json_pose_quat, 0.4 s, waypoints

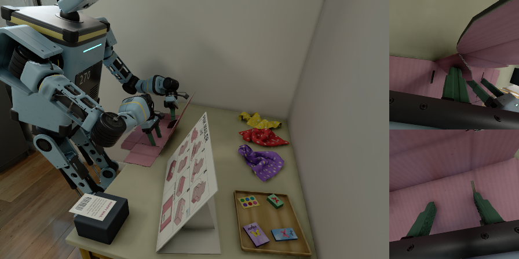R 402 -35 17, 30 -6 -95, -20 -98 0, 68. L 468 114 57, 16 -62 -77, -13 -78 61, 0. Base. Camera 604 -974 652, -1 86 -51, 100 5 7
{"right": {"position": [0.402, -0.035, 0.017], "rotation": [0.016, 0.983, -0.099, 0.155], "gripper": 0.068}, "left": {"position": [0.468, 0.114, 0.057], "rotation": [0.328, 0.939, -0.034, 0.098], "gripper": 0.000}, "base": [0.000, 0.000, 0.000]}

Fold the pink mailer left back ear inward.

{"right": {"position": [0.402, -0.035, 0.000], "rotation": [0.009, 0.983, -0.099, 0.152]}, "left": {"position": [0.478, 0.082, 0.036], "rotation": [0.251, 0.960, -0.044, 0.117]}}
